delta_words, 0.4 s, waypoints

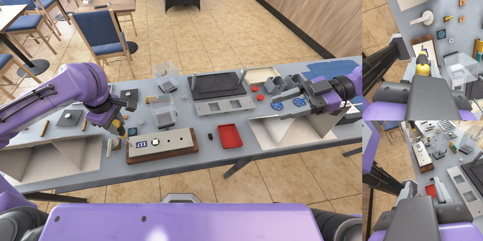R 315 359 280, -82 57 0, 1 0 100, 56. L -225 431 251, -3 100 1, 28 0 96, 32. Base. Head 0 57. Camera 682, 0 84 54, 100 0 0

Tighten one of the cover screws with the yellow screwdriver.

R away 1 tipaway 0 L left 1 up 8 away 1 ccw 29 close 32 B500500501 E501496
